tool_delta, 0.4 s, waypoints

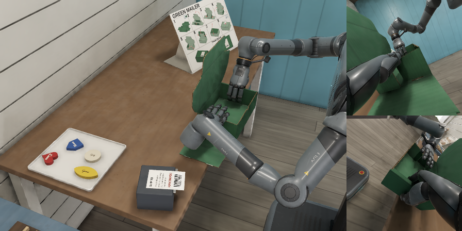R 291 873 1302, 3 100 8, -46 9 -88, 4, tips 17 46 122, 25 65 123, 6 66 122, -14 67 120. L 179 892 1086, 35 85 39, -25 49 -84, 26, tips 51 -105 74, 33 -143 97, 6 -153 101, -22 -144 97. Base. Camera 1682, 0 60 80, 100 -1 0

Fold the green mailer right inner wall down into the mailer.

R499503506518501500497t507532481i499485495m500495498r500497500 L499504507500502499501t502501501i500500500m500499500r501500501 B500500501
